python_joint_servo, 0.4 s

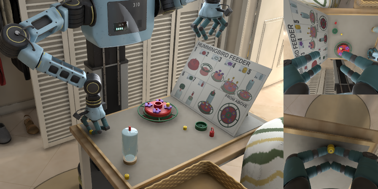R joints 75 71 -122 128 -126 59 58, 290 -263 6, 0 0 -100, -98 -18 0, 10, tips 19 -12 109, 19 14 109, -19 8 106, -19 -8 106. L joints 119 42 -98 101 -66 98 -31, 446 155 378, 0 0 -100, 0 -100 0, 45, tips 19 31 115, 19 -31 115, -19 -31 115, -19 31 115. Torso joints 728. Base. Camera 1225 -672 711, -73 50 -46, 55 83 1
right.servo_j([1.306, 1.246, -2.123, 2.227, -2.200, 1.025, 1.011])
right.gripper.move(0.010)
right.move_thumb(0.019, -0.012, 0.109)
right.move_index(0.019, 0.014, 0.109)
right.move_middle(-0.019, 0.008, 0.106)
right.move_ring(-0.019, -0.008, 0.106)
left.servo_j([2.083, 0.733, -1.709, 1.756, -1.160, 1.705, -0.546])
left.gripper.move(0.045)
left.move_thumb(0.019, 0.031, 0.115)
left.move_index(0.019, -0.031, 0.115)
left.move_middle(-0.019, -0.031, 0.115)
left.move_ring(-0.019, 0.031, 0.115)
torso.move(0.728)
base.move(0.000, 0.000, 0.000)

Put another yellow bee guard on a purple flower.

right.servo_j([1.426, 1.274, -2.106, 2.368, -2.123, 1.152, 0.940])
right.gripper.move(0.000)
right.move_thumb(0.019, -0.008, 0.107)
right.move_index(0.019, 0.007, 0.105)
right.move_ring(-0.019, -0.007, 0.106)
left.gripper.move(0.046)
left.move_thumb(0.018, 0.031, 0.115)
